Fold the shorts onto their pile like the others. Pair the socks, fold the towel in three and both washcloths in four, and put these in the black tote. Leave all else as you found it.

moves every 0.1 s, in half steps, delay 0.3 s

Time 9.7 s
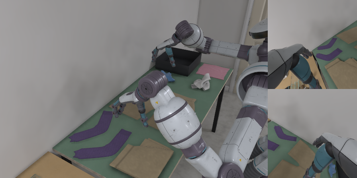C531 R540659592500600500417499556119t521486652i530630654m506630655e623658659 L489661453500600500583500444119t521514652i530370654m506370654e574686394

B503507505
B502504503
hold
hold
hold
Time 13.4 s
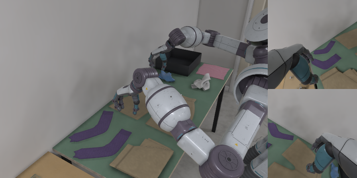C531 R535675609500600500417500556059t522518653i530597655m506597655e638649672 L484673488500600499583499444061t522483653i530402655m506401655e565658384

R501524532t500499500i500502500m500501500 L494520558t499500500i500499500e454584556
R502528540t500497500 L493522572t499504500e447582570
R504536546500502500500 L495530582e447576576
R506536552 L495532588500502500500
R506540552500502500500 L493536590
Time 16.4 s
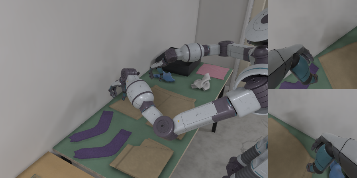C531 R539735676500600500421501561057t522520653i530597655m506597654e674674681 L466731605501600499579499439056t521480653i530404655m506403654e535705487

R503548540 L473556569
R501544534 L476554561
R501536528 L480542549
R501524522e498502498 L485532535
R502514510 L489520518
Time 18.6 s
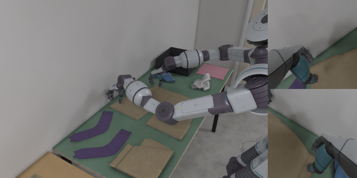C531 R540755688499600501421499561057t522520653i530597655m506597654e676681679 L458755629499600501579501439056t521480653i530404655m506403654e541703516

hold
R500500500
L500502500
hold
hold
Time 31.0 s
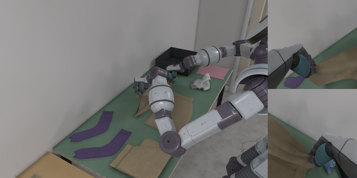C531 R565735668484598513423480560000t522543654i530564655m507563655e704674683 L504716595483598513577521440000t523456654i530438655m505444652e541715467

R524508482508500509500 L552518459507500507500
R524512482508500509500 L552522459507500507500e527514442
R522512483507500507500 L552526462505500508500e530514443
R524514485505500508500 L548526464505500508500e531514444
R521512484506500510500 L547526465505500508500
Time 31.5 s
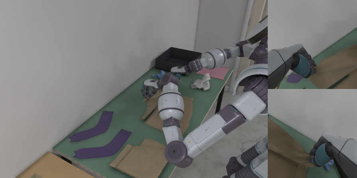C531 R572735663477596518424471559000t522544654i530564655m507564655e711675682 L517717585476595518576530442000t523456654i530438655m505444652e548720454

R522516483508500509500 L543530467507500507500
R521514484508500509500 L542532469508500509500
R522518486508500509500 L540536470506500510500
R522520486508500509500 L540538470506500510500
R517520486508500509500 L536538475505500508500
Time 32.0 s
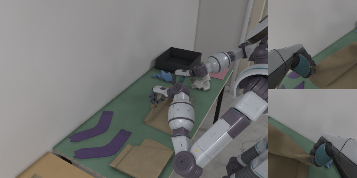C531 R577738659469592524427461557000t522544654i530564655m508564655e717678680 L529724576469592524573539444000t523456654i530438655m505444652e556724440

R516518488507500507500 L531538478505500508500e536506456
R511514491506500506500 L522530483504500507500
R508510495503500505500 L516524488
R505508497 L507514493501500502500
hold
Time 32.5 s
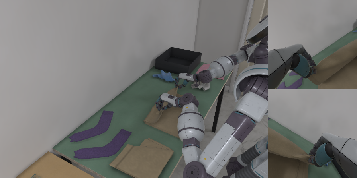C531 R581742656462588529430452554000t522544654i530564655m508564655e721681678 L538733569462588529569548446000t523456654i530438655m505444652e567728428

R500500500
L500500500
hold
hold
L502500499
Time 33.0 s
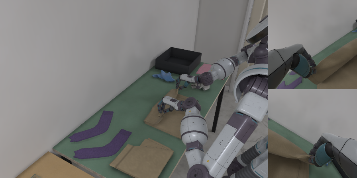C531 R582744655460587530432450553000t522544654i530564655m508564655e722682678 L540736568460587530568550447000t523456654i530438655m505444652e570728424

R503504498504500502500 L507506496504500502500
R508508495506500506500 L514512489506500506500
R515514490509500511500e507508496 L523522480509500511500
R520514487511500514500 L530526476512500516500
R524520485514500517500 L535534473514500517500
R522524483515500519500 L537538472515500519500
R524526485517500520500 L535540473516500521500e568508454
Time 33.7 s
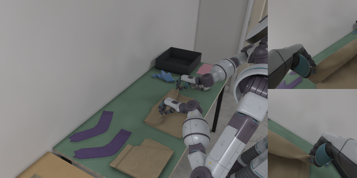C531 R584745654457584533433446551000t522544654i530564655m508564655e722683677 L542738566457584533567554449000t523456654i530438655m505444652e574729421

R522526486517500520500 L533542474516500521500e567508460
R520526487516500518500 L530540476515500519500e561506466
R516524488514500517500 L528538480514500517500e555506474
R512520490511500514500 L519530485510498515500
R510516494508500509500 L514522489506498510500
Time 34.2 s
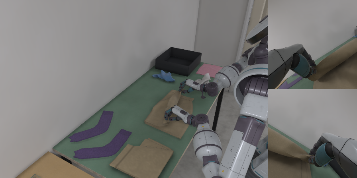C531 R589750651445572543443430544000t522544654i530564655m508564655e725689674 L550746560445572543557570456000t523456654i530438655m505444652e590731409

R506508498 L508512495503500505500
hold
hold
hold
L499500498
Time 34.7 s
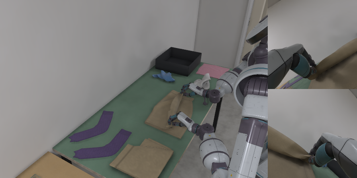C531 R591753649438562548451421537000t522544654i530564655m508564655e726694672 L555752557438562548549579462000t523456654i530437655m505444652e600732405

hold
R500500500
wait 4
R503500501m499488493 L502500499t503463483
R504500500t503528489i499484493m499495496 L505502497t502473489i498515493m501500498
R505502497t501506497i500506500m499509499 L507502496t500494497i499493500m501485502
R505502497t500491500i500516500m500514500 L505502497t499510500i500483500m501481502
R503500498t500487500i501519500m500516500 L503502498t499514500i502480500m501482501
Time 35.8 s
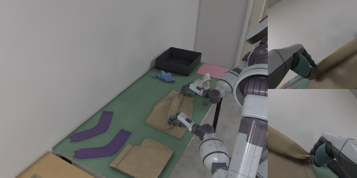C531 R592754648438562548451421537000t521544654i530564655m506564655e726694672 L555753556438562548549579462000t523456654i530437655m505444652e600732404

Rt500484501i500519499m500515500 Lt499516501i501483499m501483501
Rt500492500i500508499m500507500 Lt500507501i500493500m500490501
R500500500t500498500i500501499 Lt500502500
Rt500502500i500497500 Li500502500
Rm500499500 Lt500499500
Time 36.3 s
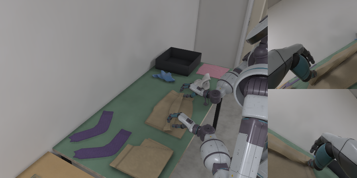C531 R592754648438562548451421537032t521532654i530585655m506584654e726694672 L556753556438562548549579462029t521467653i530416655m506419654e600732404

Rt500501500
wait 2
R507498496497500499500 L506498494499500498500
R512498490495500496500 L512498490497500495500
R517496486496500493500 L517498486496500493500
R517498486495500492500 L517498486495500492500
R517498486493500493500 L516496488493500493500
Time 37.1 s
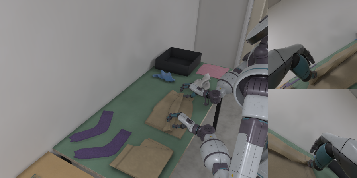C531 R593754648438562548451422538031t521533653i530583655m506583654e727694672 L556753556438562548549578462030t521467653i530417655m505416655e601732404

R516498488494500494500 L516498488493500493500
R516496488496500493500 L517498489496500493500
R516496488496500493500 L516498488496500493500
R511498491497500495500
L505500497
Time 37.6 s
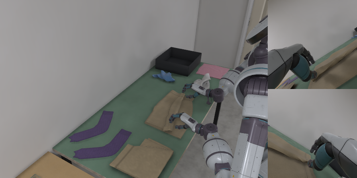C531 R597753644442568545446427542031t521533653i530583655m506583654e729691672 L561753552442568545554573458030t521467653i530417655m505416655e601729401

L500502500
hold
hold
R494492502497500495500t500504500i500497500m500497500 L495492508497498495500t500496500i500503500m500504500
R485484503492498491500t500505500i500495500m500495500 L489484516492496491500t500495500i500505500m500505500e477512527
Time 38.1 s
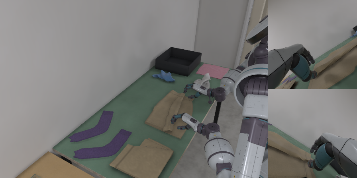C531 R600753642444571543444429543031t521533653i530583655m506583654e731690672 L563753550444571544556571457030t521467653i530417655m505416655e601728399

R473474503488496484500t500505500i500495500m500495500 L481474529488496484500t500495500m500505500e464522544
R466470503484494479500t500505500i500495500m500495500 L475472535484494479500t500495500i500505500m500505500e458530560
R461470502481492474500t500504499i500498500m500499500 L472474542483492473500t500496499i500502499m500501499e454540580
R457472504480492472500t501513497i500492498m500496499e471464521 L471474547480492472500t501487496i500508497m500504498e448542597
R454480503479492471500t500501500i500499500m500498500 L470482550479492471500t500500499i499500500m500501500e448542607
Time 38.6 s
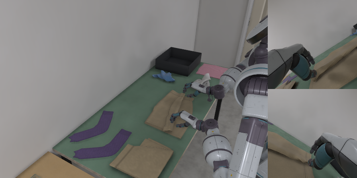C531 R597751643448576540439435545022t522537653i530579655m506579654e730688673 L561750553447575539560566455021t521463653i530421655m506421655e597731404

R453486504479490471500t500505499i500496499m500497499 L468490549481492470500t500494499i500504500m500503500e449538613
R452496503479490471500t499495501i500502501m500500501 L468500549481490470500t501490497i500507498m501504499e455532612
R452504503481488470500 L468504549482490469500t502482494i500512496m501506497e461528613
R450510504481488470500i500502501 L468510549482490469500t500506502i500497501m500499501e466522610
R453520504482488469500 L466522548482490469500t499512504i500493503e472518604
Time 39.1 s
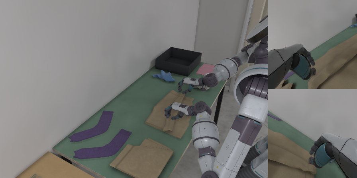C531 R587746642466591523423459549010t522544652i530574654m506575654e722681678 L554746564465591523577542452011t522456652i529425654m506424654e585740428

R453522504483490473500 L468524547484490472500e477512593
R459524503485492476500 L471526540487490475500
R468524502488494481500 L479526530488492481500
R477518501491496487500 L484520522491494487500
R488510500495496492500 L491510513
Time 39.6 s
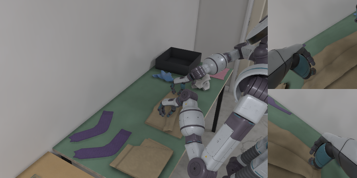C531 R576750643490599507411488545014t521541653i530575655m506575655e707679681 L547750575489599506588512455011t522457653i530426654m506425654e577746454

hold
hold
hold
hold
R498512501 L500510500
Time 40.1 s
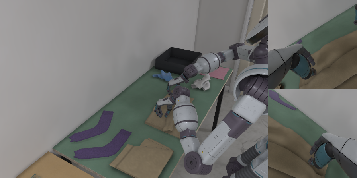C531 R571754643501600500409501541014t521541653i530575655m506575655e699680681 L544755580500600500591500458013t522459653i530425655m506425654e576747464

R500522500 L500522500
R500528500 L500530500
R500526500 L500528500
R500528500 L500526500
R502526499 L500524500
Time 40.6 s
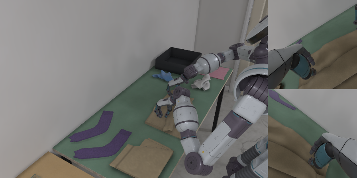C531 R571756643501600500409501542014t521541653i530575655m506575655e699681681 L544757580500600500591500458013t522459653i530425655m506425654e577747463

R500516500 L500516500
hold
Rt500500501 L500504500
hold
hold
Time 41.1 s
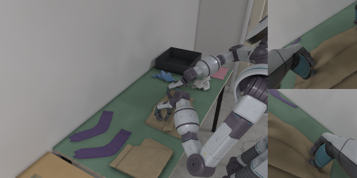C531 R571762643500600500409500541014t521541653i530575655m506575655e698683680 L544763580500600500591500458013t522459653i530425655m506425654e579748461

Rt501499500m500500499
Ri500501500 Lt500501500
L498506501
hold
Lm500499500
L500504500i500499500
hold
Rm500500501 L500504500499500498500
L498506501497500495500t499501500
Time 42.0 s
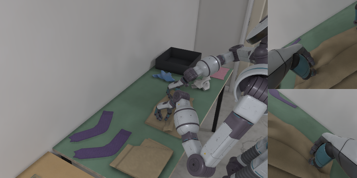C531 R571762643500600500409500541014t521541653i530575655m506575654e698683680 L544763580500600500591500458014t522459653i530425655m506425654e579748461

L498504501496500493500
L498504501
hold
Rt501499501
Ri501501500 Lt500501501
Rt502498501m500501500 Lt500502501i501498500m500498501
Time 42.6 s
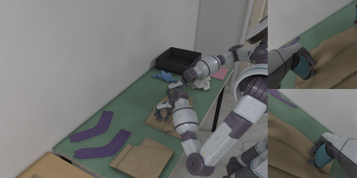C531 R571762643500600500409500541014t521541653i530575655m506575655e698683680 L544763580503600498591497458014t521459653i530425655m506425654e578748463

Rt502494500i501505500m500505500 L502504499t500507501i501494500m500494501
R504504500t502489500i500510500m500510500 L503504498t500512500i501490500m500489500
R508504497t501484500i500515500m500514500e501494502 L505506497t500517500i500485500m501485500
R508504497t501480499i499517499m500517499 L505504497t500519499i500482499m501482499
R506504498t500479499i499518499m500518499 L507504496t500520499i499480499m501481499
R506504498t500479499i499518499m500518499 L505504497500500500500t500520498i499480499m500480499
R508504497t499480499i499518499m500518499 L505504497t500519498i499481499m500481499e499496491
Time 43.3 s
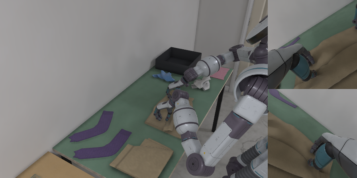C531 R572762642500600500409500542029t523534653i530583654m506583654e699683680 L545763580503600498591497458031t521468653i531417654m506416654e579748463

R507502496t499482498i500516499m500516499 L505504497t500516498i500484499m499484499
R507502496i500511499m500511499 L505502497500500500500t500512499i500491500m499488500
R505504497t499502501i500497501m500502501 L508504497t500490502i500511502m499504502
R506502498t500523502i500481502m500491502 L508502497t501471501i500524501m500513501
R506502498t501539499i500471500m500484501 L507502496500500500500t502457497i500532498m500519500
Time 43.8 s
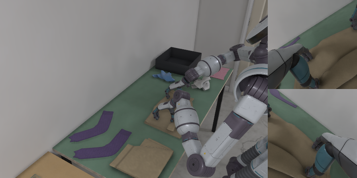C531 R574762642500600500409500542085t522505652i529610653m506610653e700682681 L546763579502600498591497458086t521496651i530389653m507389652e579748461

R508502497t502541495i500472498m500484499 L507504496t502464495i500524497m500515499
R508504497t502530494i500479496m500486498 L505504497t501477495i500518497m500513499
R506504498i500486498m500487499 L506502498500500500500t500492499i500510499m500511500
R506502498t500501501i500494500 L506502498t499503502i500504501
R507502496t499493503i500499501m500494501 L508502497t499508503i500500501m500505501
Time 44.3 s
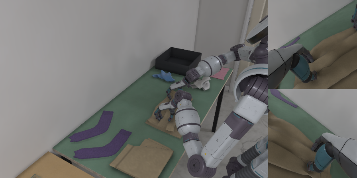C531 R575762641500600500409500541041t522533651i529589653m506599653e701682681 L548763578502600499591498458032t523462650i529415652m506404653e580748460

R507502496t498491503i500501501m500497501 L507502496t499508502i500499501m500503501
R508502497t498492502i500501501m500498501 L507502496t499507502i500499501
R508502497t499493502 L508502497500500500500t499506502
Rt499495502i500501501 Li500499501m500501501
Rt499496502 Lt500503501
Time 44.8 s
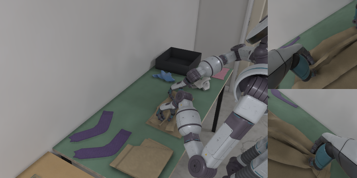C531 R576762640500600500409500542022t523541650i529579652m506587653e702682680 L549763578502600499591498458022t522460651i529422653m506414653e581749459

Rt500496501
L502504499m500501500
Rm500499501
Lt500502501
R498504501i501501501 L498504501i500499501
R497504502t499497501i501503501 L495504503i500497501
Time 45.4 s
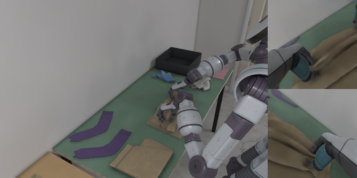C531 R577762640500600500409500542029t522535652i529581654m506586654e703682680 L550763577501600499591498458027t522466652i529420654m506415654e581749459

R492504505498500497500i500504501m500499500 L491504504499500498500i500496501
R487504506i500504500 L487504506498500497500t500501500
R482504509498500494500t499498501i500504500 L484504508497500495500t500501500i500495501
R480504510498500494500t500499500i500504500 L480502510
R480504510498500494500 L479504509500500496500i501494501
R482504509498500497500i500504501 L481504507500500496500
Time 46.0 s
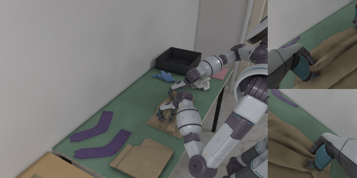C531 R576762640501600499409502542032t522532653i530582654m506585655e701682681 L549763578502600499591497458029t521468653i529420654m506416654e580749460

R485504507498500497500 L484504505498500497500i501494501m499499501
R488504508i501505501 L489504505
Rt499501500i501505501 L493504504499500498500i500494501
R497504502499500498500
hold
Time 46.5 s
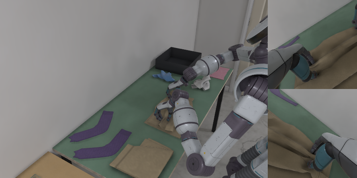C531 R573762642505600497409506542034t522530653i529583654m506584654e697682681 L545763579506600497591494458030t521468653i530418654m506417654e578748463

Rt500501500i500505502
Rt500501500
R498496501500498500500t500497500i500508501m500504500 L496498498500502500500t500503500i500492501m501496501
R498478504502494503500t500493500i500513501m500509500 L497480495501508502500t500506500i500488500m501491501
R498456504502488506500t500489500i500517500m500513500e515472509 L498460489503514505500t500509500i500484499m501486500e477484479
R498438504504480509500t500489500i500513499m500512500 L501442487504520509500t500511500i500487499m500487499e470476472
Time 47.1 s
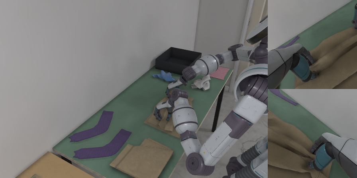C531 R572761642506600497409507542034t521531653i530584655m506585655e696682681 L545763580506600497591493458031t521468653i530416655m505417655e578748464

R497440502504474509500t500489500m500510500 L506444484505526508500t500511500i500493500m500490499e471474466
R491458501502470506500t500489500i500505499m500509500 L510460489503530505500t500512500i500495501m500492500e474476467
R486478500498466501500t500488500i500506500m500509500 L511478495501534502500t500512500i500494500m500491500
R476484496497464499500t500488500i500509500m500510500 L511484502500536500500t500512500i500492500m500490500
R471484492497464499500t500488500i500510500m500511500 L512486504501536497500t500512500i500490500m500489500
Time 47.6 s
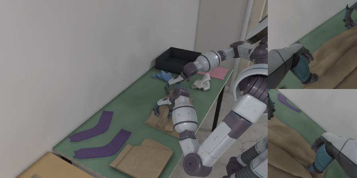C531 R571751643501600500405500530063t521518653i530603655m506600655e700676682 L544752578500600499584500446060t521480653i530398654m506401654e573744458

R467486490500464500500t500489500i500511500m500511500 L515488505501536497500t500512500i500489500m500489500
R467488486500464500500t500489500i500511500m500511500 L516490506501536497500t500511500i500489500m500489500
R464490485500464500500t500489500i500507501m500511500 L517490508502536499500t500511500i500489500m500489500
R463494483498466501500t501489499i500507500m500512500e458488501 L518492510500536500500t500510499m500489500
R462494482498466501500i500507499 L519494514500536500500t501509498i500494499m500491499
